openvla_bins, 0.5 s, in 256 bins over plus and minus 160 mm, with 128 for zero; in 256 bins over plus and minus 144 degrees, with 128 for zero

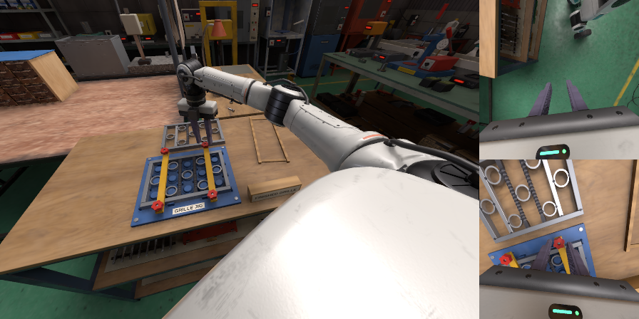R -145 -78 659, 0 71 71, 98 15 -16, 38. L -483 344 91, 0 71 70, 60 57 -57, 38. Base. Head -43 45. Camera 1334, 0 -71 -70

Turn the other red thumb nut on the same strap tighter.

144 95 66 128 128 128 100 128 128 128 128 128 128 76 128 128 128 128 128
